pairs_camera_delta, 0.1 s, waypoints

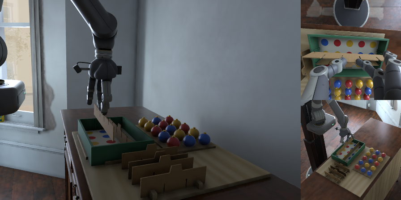R -175 25 810, -7 97 22, -42 -22 88, 25, tips 0 -25 176, 30 101 174, 0 24 178, -30 94 177. Base. Camera 1277, 5 -98 -17

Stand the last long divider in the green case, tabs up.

position x=+2 y=+3 z=+0 rotation rx=-0.3 ry=+0.7 rz=+0.1 grip=-14 thumb thumb_x=+0 thumb_y=+8 thumb_z=-2 index index_x=+0 index_y=+0 index_z=+0 middle middle_x=+0 middle_y=-13 middle_z=-3 ring ring_x=+0 ring_y=+0 ring_z=+0 | base forward=+0 left=+0 turn_left=+0.0
